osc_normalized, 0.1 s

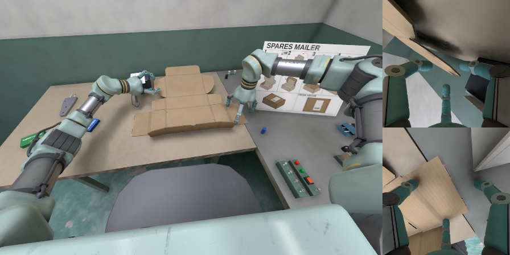R 533 -289 17, 0 -3 -100, -84 -54 2, 121, tips 0 -68 147, 58 34 147, -60 34 146. L 737 126 58, 56 -73 -39, 27 60 -75, 59, tips 0 37 140, 33 -19 139, -32 -19 139. Base. Head -6 52. Camera 97 -6 483, 61 -7 -79, -11 -99 0

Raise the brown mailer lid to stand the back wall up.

[0.000, 0.000, 0.000, 0.000, 0.000, 0.000, -0.64, 0.000, 0.000, 0.000, 0.000, 0.000, 0.000, 0.000, 0.000, 0.000, 0.000, 0.000, 0.000, 0.000, 0.000, 0.000, 0.17, 0.000, 0.000, 0.000, 0.000, 0.000, 0.000, 0.000, 0.000, 0.000, 0.000, 0.000, 0.000, 0.000, 0.000]
